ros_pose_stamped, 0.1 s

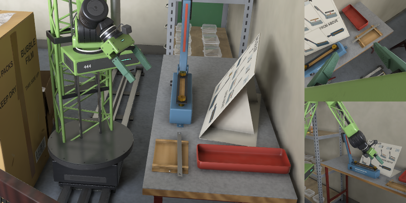R 816 -115 223, 58 41 -71, 57 -82 -1, 104. Base. Camera 1906 -686 757, -77 44 -46, 48 87 2
pose: {position: {x: 0.8157, y: -0.1155, z: 0.2231}, orientation: {x: -0.883, y: -0.275, z: -0.363, w: 0.117}}
gripper: {position: 0.1040}
base: {forward: 0.0000, left: 0.0000, turn_left: 0.000}

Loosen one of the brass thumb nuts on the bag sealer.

pose: {position: {x: 0.8150, y: -0.1162, z: 0.2237}, orientation: {x: -0.882, y: -0.275, z: -0.364, w: 0.118}}
base: {forward: 0.0222, left: -0.0137, turn_left: 0.066}
